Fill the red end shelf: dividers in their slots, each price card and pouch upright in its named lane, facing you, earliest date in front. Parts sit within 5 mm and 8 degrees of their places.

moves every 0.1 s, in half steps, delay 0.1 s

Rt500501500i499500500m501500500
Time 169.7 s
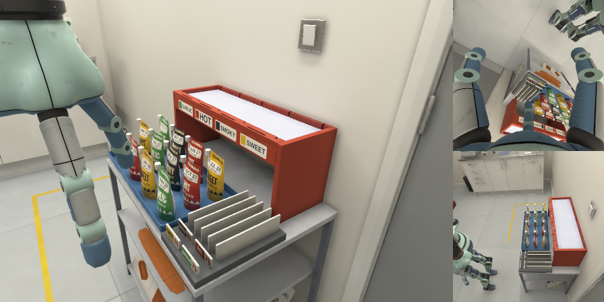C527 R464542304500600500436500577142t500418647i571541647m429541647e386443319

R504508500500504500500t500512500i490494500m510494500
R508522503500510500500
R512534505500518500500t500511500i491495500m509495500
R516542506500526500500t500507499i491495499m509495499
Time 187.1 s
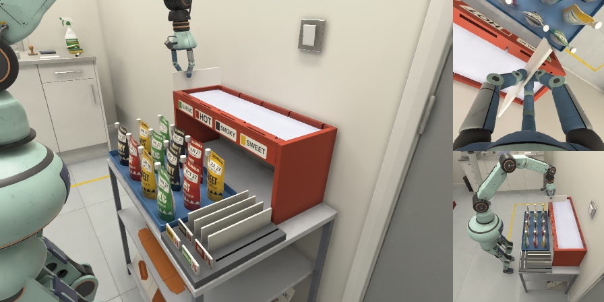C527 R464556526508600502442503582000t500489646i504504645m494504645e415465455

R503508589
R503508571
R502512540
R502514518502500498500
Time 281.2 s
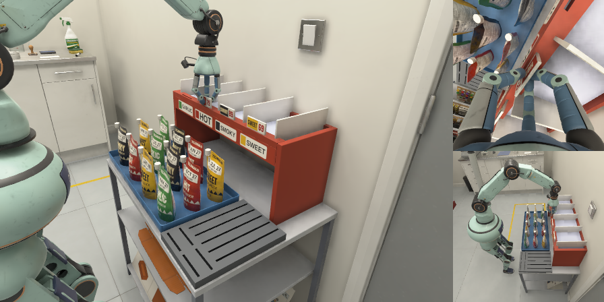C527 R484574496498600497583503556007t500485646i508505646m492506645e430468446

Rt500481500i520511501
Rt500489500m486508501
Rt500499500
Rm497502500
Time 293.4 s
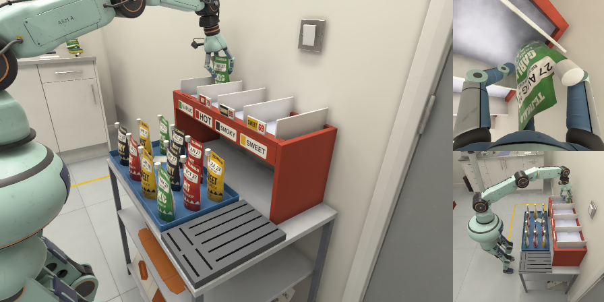C527 R496558547522596517575472560052t500466646i530517646m471517647e429495466

R513462509503500494500
R509456507505500492500i500499500
R504446504507500493500
R498444500505500494500
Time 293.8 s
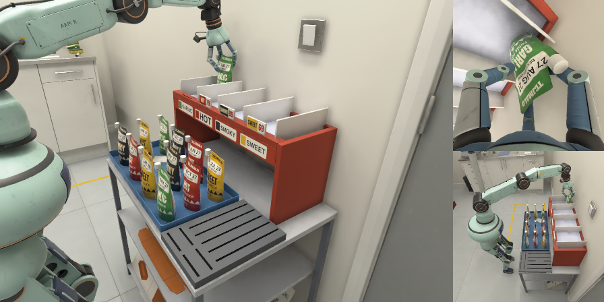C527 R499550549526595520574468558052t500466646i529519647m471517647e430498467

R498448498502500496500i500498500
R499452494i500499500
R495466471i499500500
R489480445500500502500i500501500
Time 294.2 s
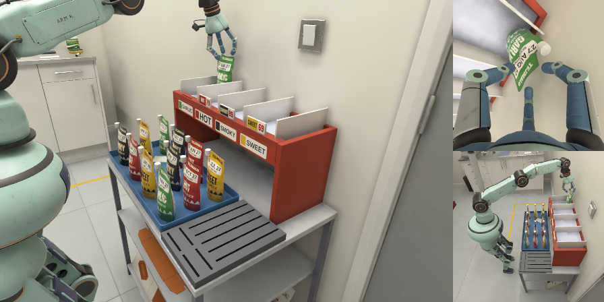C527 R499539548529593522574464557052t500466646i530516647m471517647e429492466

R482494418498500504500
R479510405495500506500
R478522401495500506500
R478528397495502508500
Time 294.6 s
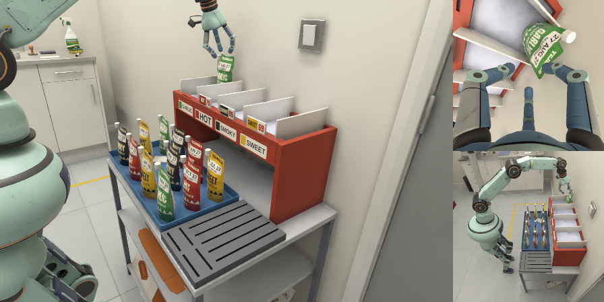C527 R496537532527594521574466558052t500466646i529517647m471517647e423469453

R476530399493502507500
R476534401493502507500
R477536403493500509500
R477536405493500509500
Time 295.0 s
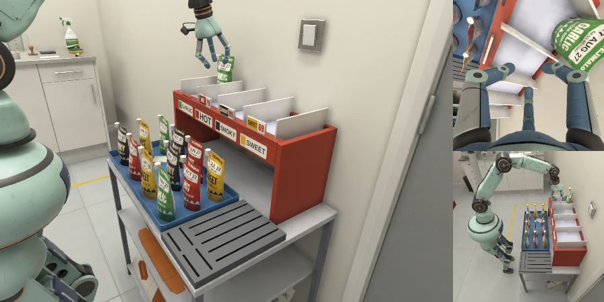C527 R491544510523596517576471558052t500466646i529517647m471517647e419455440

R477538405493502509500
R477538407493502507500
R475540407493502507500
R475542409493502509500
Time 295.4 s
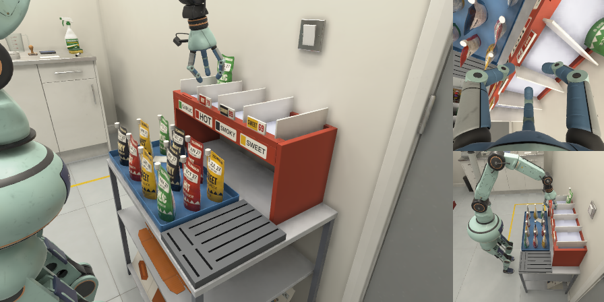C527 R486552488517598513578478559052t500466646i529517647m471517647e416449431

R475544411493502509500
R475544411493502507500
R473546411493500507500
R471550411493500507500
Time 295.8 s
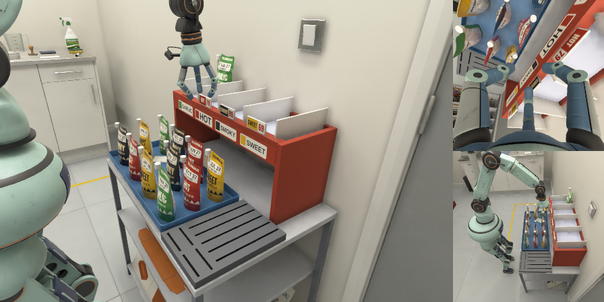C527 R480561468511599509580486558052t500466646i529517647m471517647e415446424

R470552417495502508500
R468554418495502508500
R464558420493502507500
R463560424493502505500
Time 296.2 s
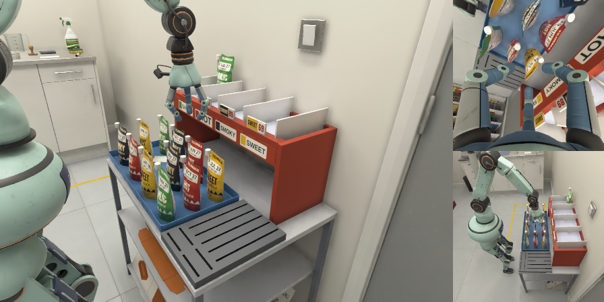C527 R473573449506600505581492558052t500466646i529517647m471517647e417446420

R461564428495500506500
R460566436495500506500
R461564446496502504500
R464558456498502504500
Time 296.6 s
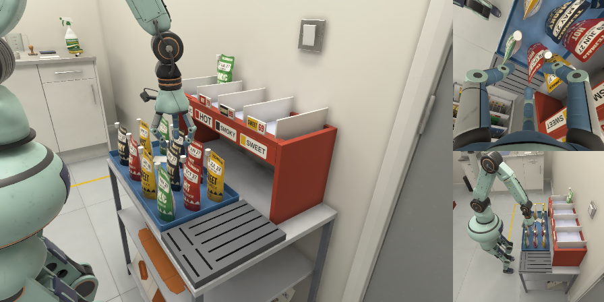C527 R464587433502600502582498558052t500466646i529517647m471517647e423448418

R473542473498500502500
R485526488
R494514495
hold
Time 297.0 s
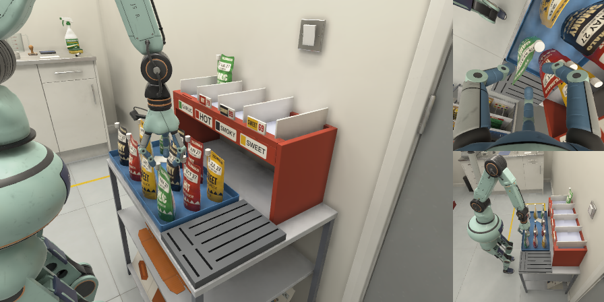C527 R459597426500600500582499557052t500466646i529517647m471517647e429453418

R500500500
hold
hold
R500514502500504502500
R500532502500510502500
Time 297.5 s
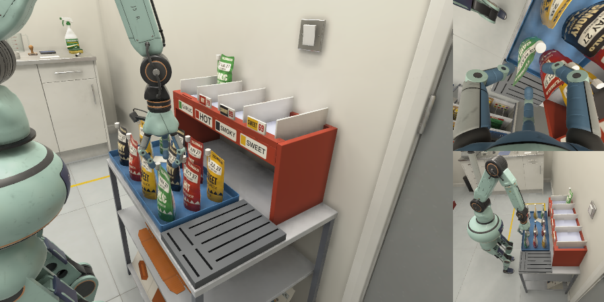C527 R458597426500600500582500557052t500466646i529517647m471517647e429453418

R502546502498508500500
R502554500
R500558500498500498500
R500558500
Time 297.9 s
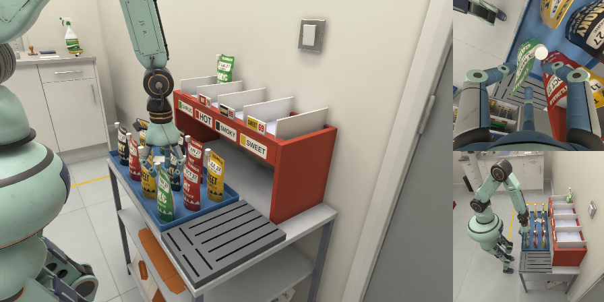C527 R458607426500600499585501553052t500466646i529517647m471517647e436460421

R500548500
R500534500
R500518500
R498506500498500500500
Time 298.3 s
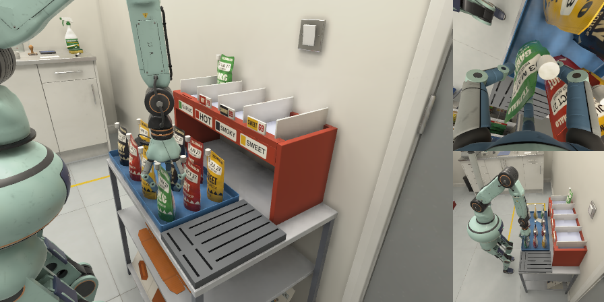C527 R459617426500600499585500553052t500466646i529517647m471517647e444469424

hold
hold
hold
Rt500505500i496497500m504497500
hold
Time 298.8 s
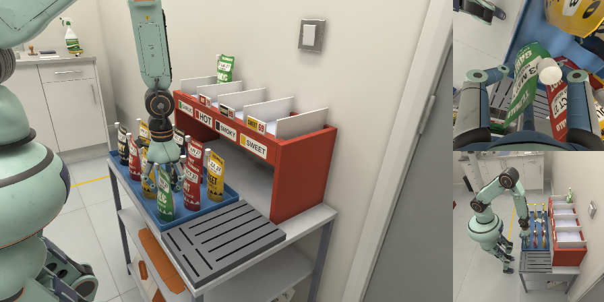C527 R458618426500600498585501553052t500466646i529517647m471517647e444469424

Rm504497500
Rt500505500i496498500m505497500
Ri496498500m505497500
Rt500505500i496498500
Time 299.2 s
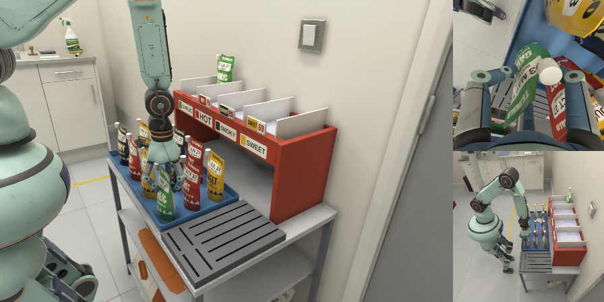C527 R458618426500600498585501553042t500471646i526514647m475514647e444469424

Rt500505500i495497500m505497500
Rt500505500i495497500m505497500
Rt500506500i495497500m506497500
Rt500506499i494497499m507496499
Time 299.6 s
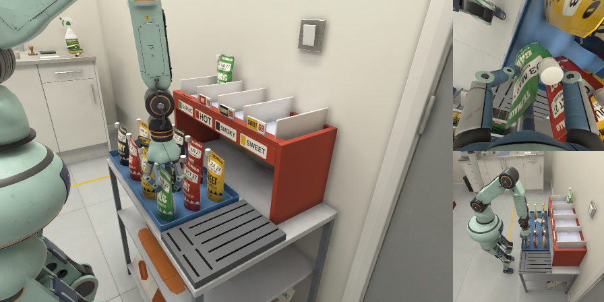C527 R458618426500600498585501553035t500475647i523513647m478513648e444469424

Rt500507499i494496499m507496499
Rt500507499i493496499m508495499
Rt500502499m503498498
Ri493495499
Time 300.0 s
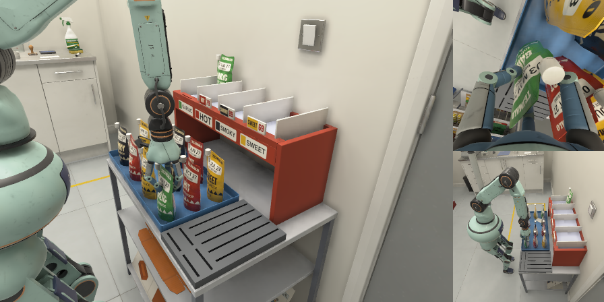C527 R458618426500600498585501553028t500479648i519512648m481511649e444469424

Rt500505498i494496497m507496497
Rt500510496i491494495m513493495
Rt500514495i487493493m517491493
Ri487492493
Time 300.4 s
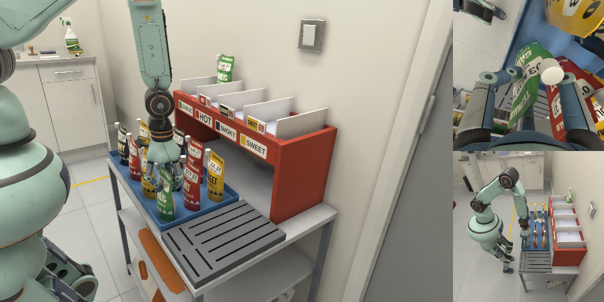C527 R458618426500600498585501553024t500479647i517510647m483509647e444469424

R502496500
R500482500
R500464500i489494494
R500442500
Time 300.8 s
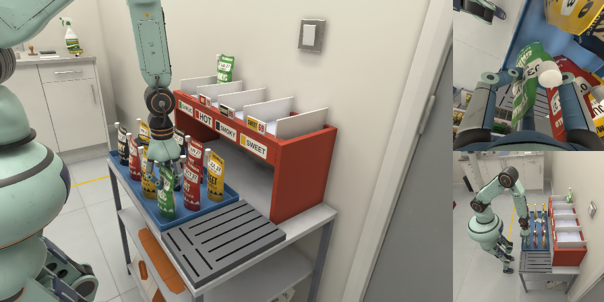C527 R458616426501600498585501553018t500482646i515508646m485508647e443468424

R500422502
R498402504
R495394506
R497390512
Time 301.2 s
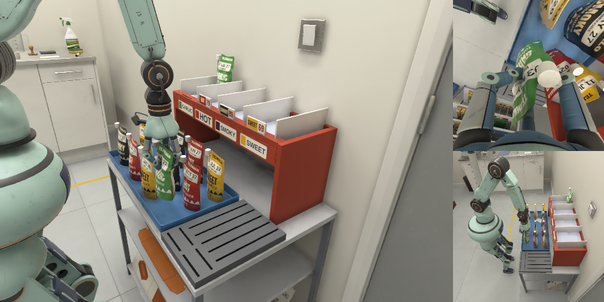C527 R458597427501600498584500554018t500483646i515508646m486508647e431455420

R496392516
R494392522
R491394527
R490398535
